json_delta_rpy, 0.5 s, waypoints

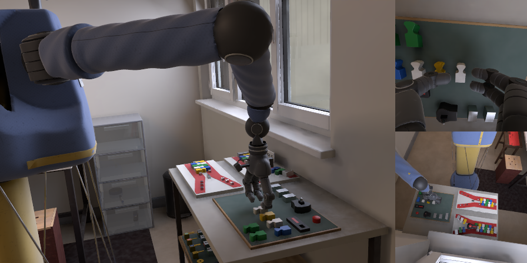R 642 -388 43, 0 1 -100, 15 99 1, 39, tips 0 -32 159, 15 30 161, -15 30 161. Camera 59 -1309 537, 37 90 -21, 92 -39 -7

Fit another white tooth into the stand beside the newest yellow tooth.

{"arm": {"position": {"x": -0.1, "y": -0.3, "z": -14.2}, "rotation": {"roll": -0.2, "pitch": 0.0, "yaw": 0.0}, "grip": 0.17, "thumb": {"thumb_x": 0.0, "thumb_y": 7.0, "thumb_z": 0.0}, "index": {"index_x": 0.0, "index_y": -6.0, "index_z": 0.0}, "middle": {"middle_x": 0.0, "middle_y": -6.0, "middle_z": 0.0}}}
